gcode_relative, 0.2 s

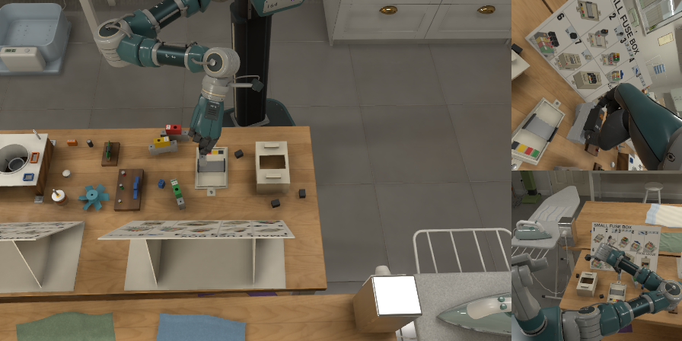R 463 -371 182, -12 -32 -94, 93 -37 1, 26, tips 15 18 124, 14 72 125, 6 45 63, -11 42 56, -22 42 51. Base. Camera 1096 -512 1172, -44 21 -87, 38 92 2

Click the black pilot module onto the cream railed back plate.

G91 G1 X-8.5 Y27.3 Z-38.5 A0.0 B0.0 C0.0 S10.4
